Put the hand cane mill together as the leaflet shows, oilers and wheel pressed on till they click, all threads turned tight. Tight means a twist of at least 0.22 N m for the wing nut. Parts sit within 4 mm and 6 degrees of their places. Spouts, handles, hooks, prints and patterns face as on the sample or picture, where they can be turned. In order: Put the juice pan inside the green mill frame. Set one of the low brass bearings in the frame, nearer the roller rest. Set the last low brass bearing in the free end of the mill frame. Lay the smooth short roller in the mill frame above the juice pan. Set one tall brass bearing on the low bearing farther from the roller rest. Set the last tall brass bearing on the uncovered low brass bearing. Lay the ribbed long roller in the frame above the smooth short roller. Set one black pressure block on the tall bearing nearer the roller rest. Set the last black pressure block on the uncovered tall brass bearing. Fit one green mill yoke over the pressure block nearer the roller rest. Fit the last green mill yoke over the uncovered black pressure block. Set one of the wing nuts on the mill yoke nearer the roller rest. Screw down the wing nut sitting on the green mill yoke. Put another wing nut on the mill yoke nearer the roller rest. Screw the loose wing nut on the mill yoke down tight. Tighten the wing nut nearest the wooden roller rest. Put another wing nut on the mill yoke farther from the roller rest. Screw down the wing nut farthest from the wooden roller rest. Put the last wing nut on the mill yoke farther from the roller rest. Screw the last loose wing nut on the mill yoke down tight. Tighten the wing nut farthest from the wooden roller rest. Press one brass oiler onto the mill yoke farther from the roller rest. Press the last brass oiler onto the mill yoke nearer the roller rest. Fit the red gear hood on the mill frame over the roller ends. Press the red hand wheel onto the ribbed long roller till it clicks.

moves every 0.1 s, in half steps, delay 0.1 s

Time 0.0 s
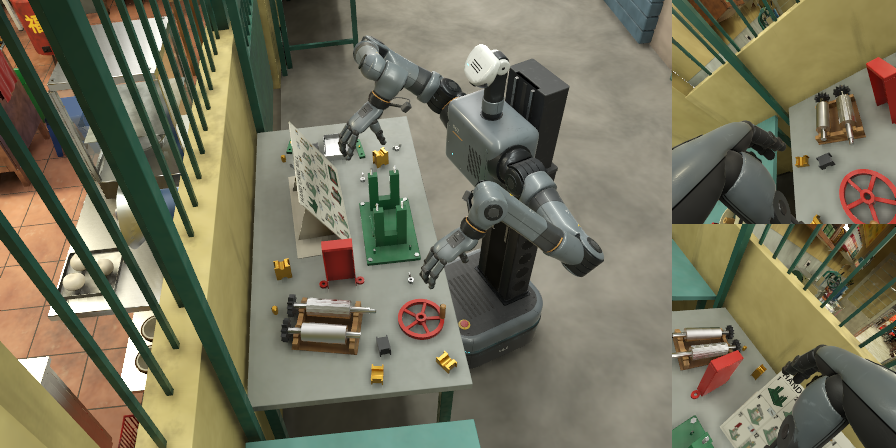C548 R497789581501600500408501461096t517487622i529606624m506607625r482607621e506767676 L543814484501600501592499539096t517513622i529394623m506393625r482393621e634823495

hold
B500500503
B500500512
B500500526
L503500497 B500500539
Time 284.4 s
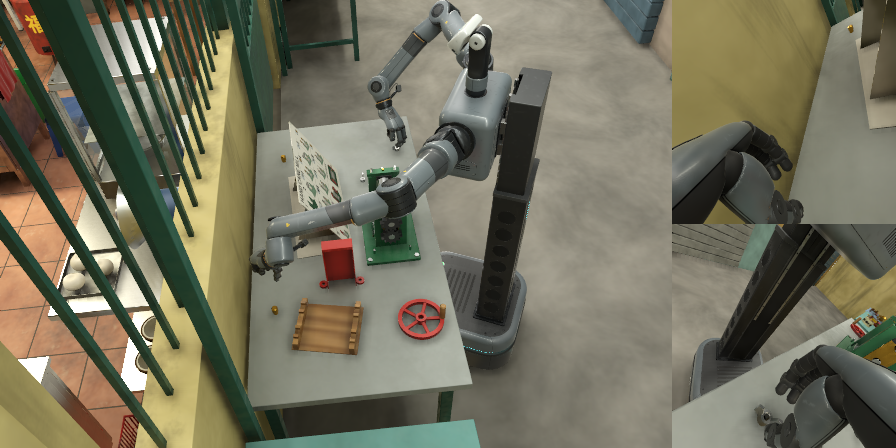C548 R528880700500600500543500410034t517522624i526572625m506572625r487541566e577779747 L417864523500600500571500429034t517479623i526428625m506428625r487460566e512782519

L497568440e463548518
L496560454e471552516
L500550469e484548508
L502532483e493532504
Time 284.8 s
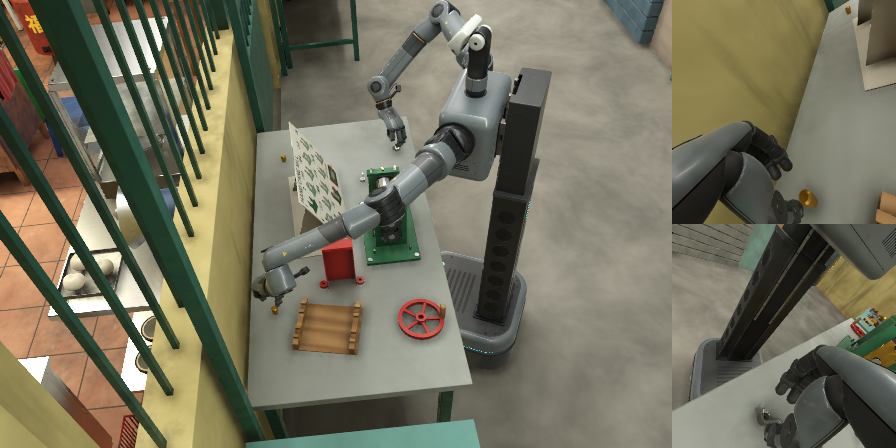C548 R528880700500600500543500410034t517522624i526572625m506572625r487541566e577780747 L417876513500600500571500429034t517479623i526428625m506428625r487460566e507790522

L504516492
hold
L500498500
hold
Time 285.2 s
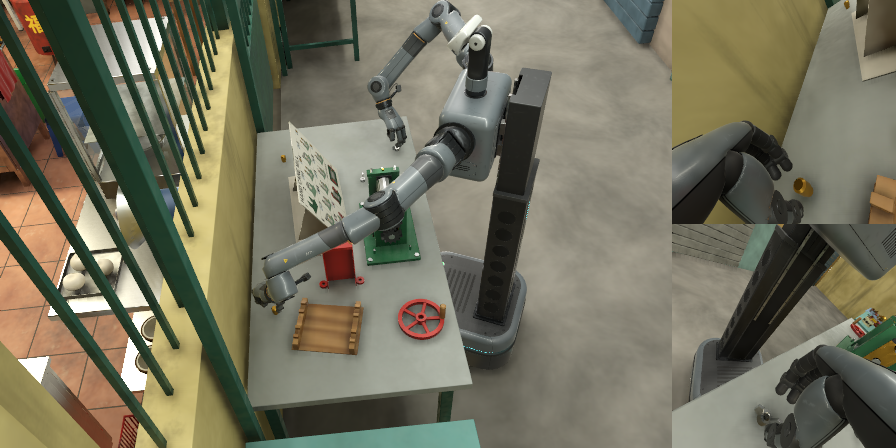C548 R528880700500600500543500410034t517522624i526572625m506572625r487541566e577780747 L417879511500600500571500429034t517479623i526428625m506428625r487460566e506794522

hold
R502506499
R502516499
R502524499
R502528499501500502500
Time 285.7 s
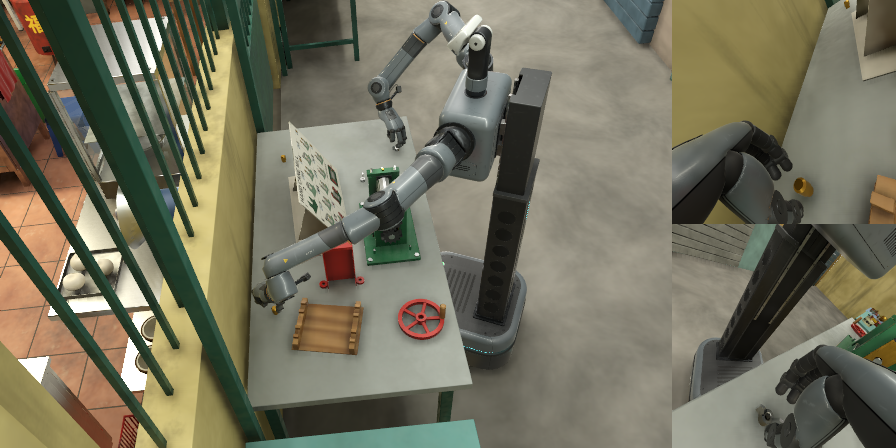C548 R528882700500600500543500410034t517522624i526572625m506572625r487541566e576781747 L417879511500600500571500429034t517479623i526428625m506428625r487460566e506794522

R503530500
R500526500
R500518500
R500512500
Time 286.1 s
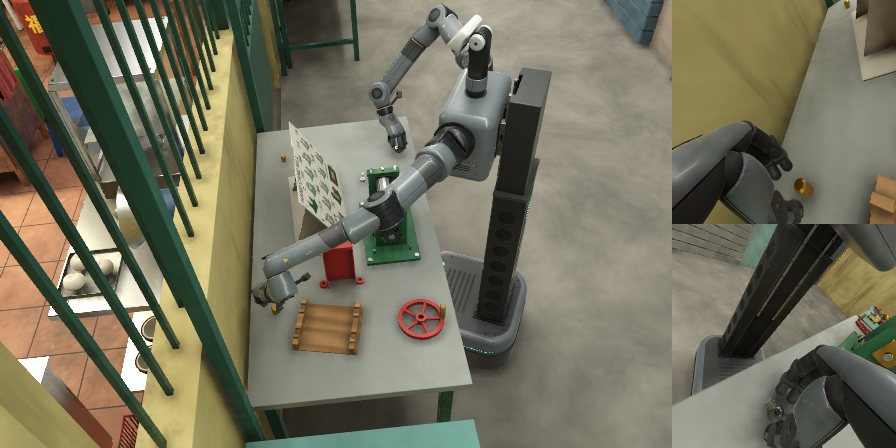C548 R528888700500600500543500410034t517522624i526572625m506572625r487541566e574784747 L417879511500600500571500429034t517479623i526428625m506428625r487460566e506794522

hold
hold
Rt500503500i500497500m500497500
Rt500506500i499494500m500495500
Rm500495500
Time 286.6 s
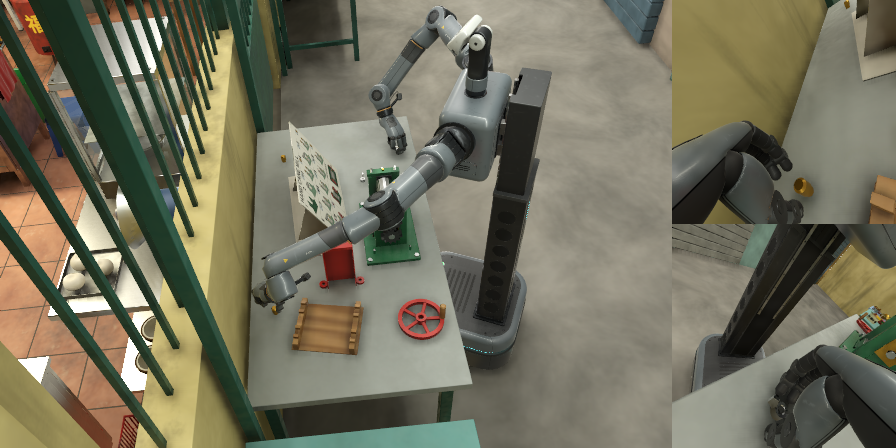C548 R528889700499600500543500410033t517522624i526572625m506572625r487541566e574785747 L417879511500600500571500429034t517479623i526428625m506428625r487460566e506794522

Rt500505500i499494500m500495500
Rt500504500i499494500m500495500
Rt500504500i499494500m500495500
Rt500504500i499494500m500495500
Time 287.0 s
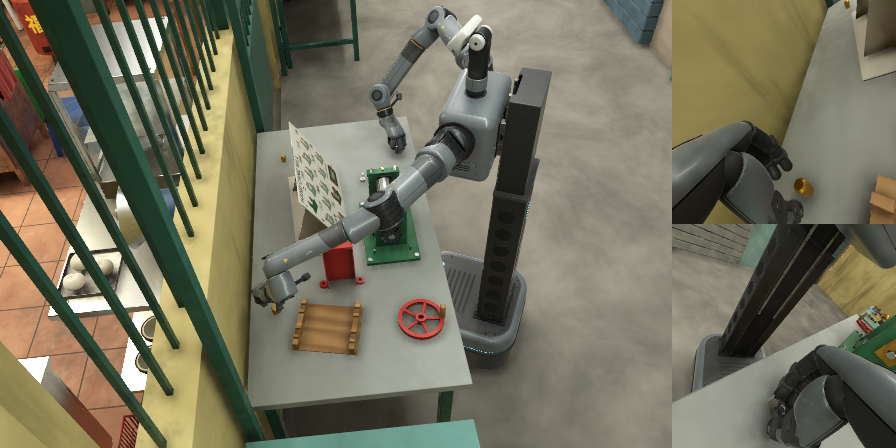C548 R528889700499600500543500410019t517529624i525564625m506565625r487541566e574784747 L417879511500600500571500429034t517479623i526428625m506428625r487460566e506794522

Rt500505500i499494500m500495500
Rt499500500i500498500m500495500
Ri500499499m500495500
Rt501506498i500495498m500498499
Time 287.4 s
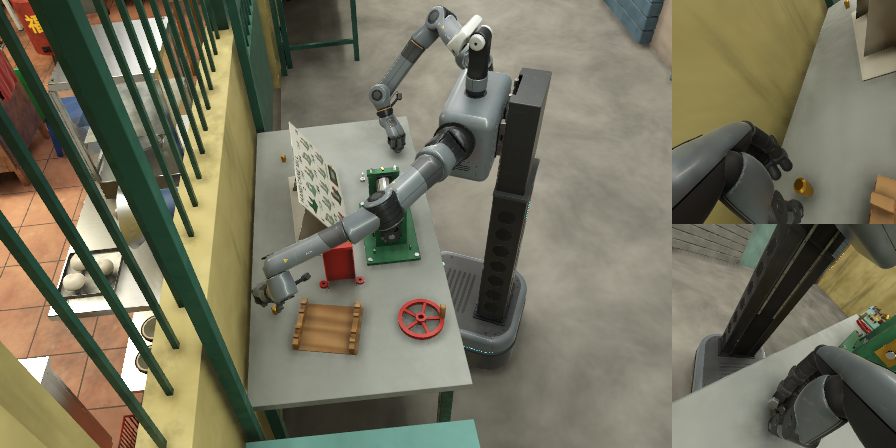C548 R528889700499600500543500410012t516530624i525559626m506559625r487541566e574784747 L417879511500600500571500429034t517479623i526428625m506428625r487460566e506794522

Rt502515496i499492498m500497498r500500498
Rt502518495i499491498m500496497r500500497
R502494499m500494497
R499484496i499491497r500500497
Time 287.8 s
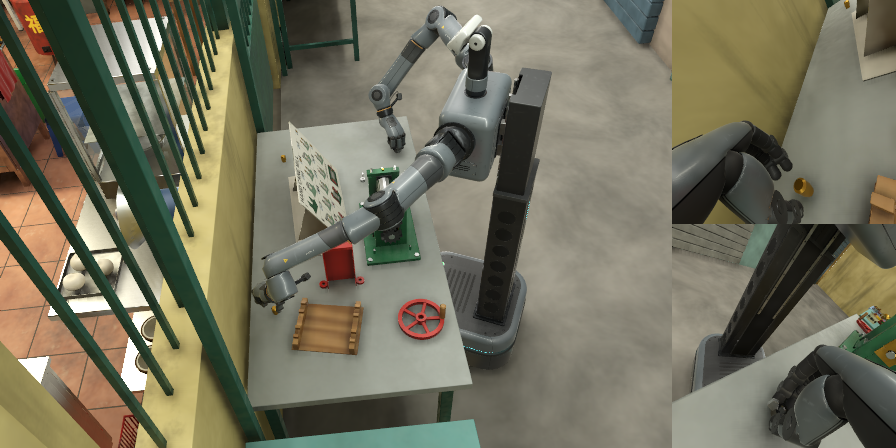C548 R528889700499600500543500410009t516533623i524558625m506559625r487541564e574784747 L417879511500600500571500429034t517479623i526428625m506428625r487460566e506794522

R498468488500502500500i499490496r500500497
R497450477t503515495m500493497
R497434461500504500500t503516495r500500497
R497424448500506500500e509460495
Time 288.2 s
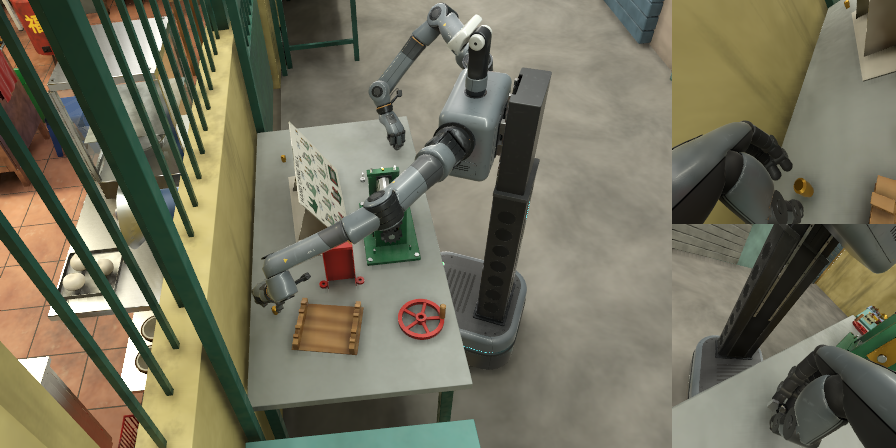C548 R528882697499600500542500409008t516533624i524558625m506558624r487541561e575781747 L417879511500600500571500429034t517479623i526428625m506428625r487460566e506794522

R493422438500508500500t504517495r500501497e501460492
R493424431499508498500t504518494i499489496m500492496e494464489
R492428424499506498500r500501498
R492432421500506500500r500501499
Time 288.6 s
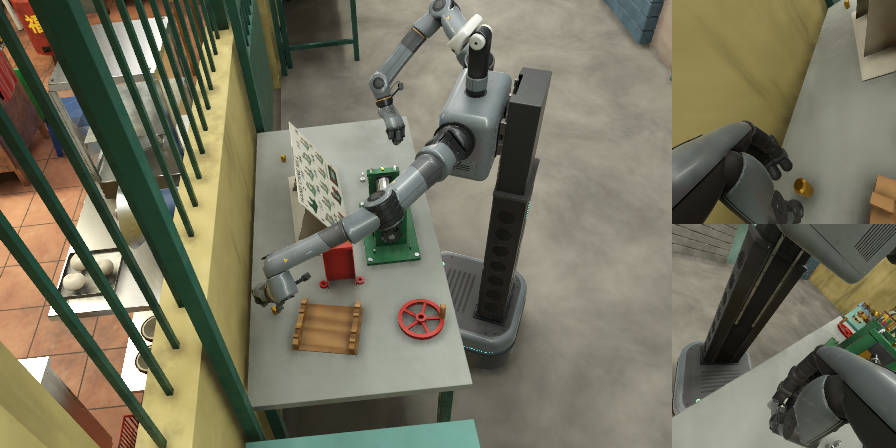C548 R526864682500600500537500407008t516533624i524558625m506558624r487542558e575771745 L417879511500600500571500429034t517479623i526428625m506428625r487460566e506794523

R493436418500508500500t503519493r500501499
R493438415497508500500
R493442413497506500500i499488496m500492496
R493444413498506501500t504520493
